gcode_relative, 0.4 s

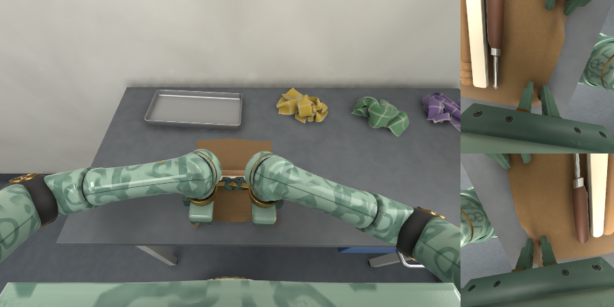R 306 -73 874, 0 0 -100, 100 -2 0, 16. L 310 61 873, -1 -1 -100, -100 3 1, 17. Base. Head 0 55. Camera 119 0 1419, 57 0 -82, 0 -100 0

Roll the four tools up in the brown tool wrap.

T1 G91 G1 X5.5 Y0.1 Z0.1 A0.2 B-0.1 C0.0 S8.7
T2 G91 G1 X5.6 Y-0.2 Z0.0 A-0.1 B0.0 C0.0 S7.6
